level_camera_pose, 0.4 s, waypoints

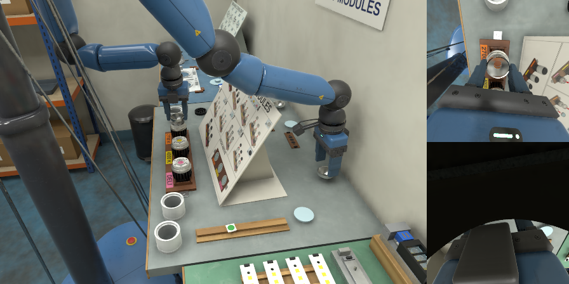R 307 557 698, 8 100 2, 19 0 -98, 64. L -145 504 927, 0 99 12, 100 0 0, 48. Base. Camera 605, -2 56 83, 100 4 0
R577639424508600502519500402064 L464626482500599512600500500048 B500500500

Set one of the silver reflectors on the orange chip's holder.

L464627482500599512600500500044
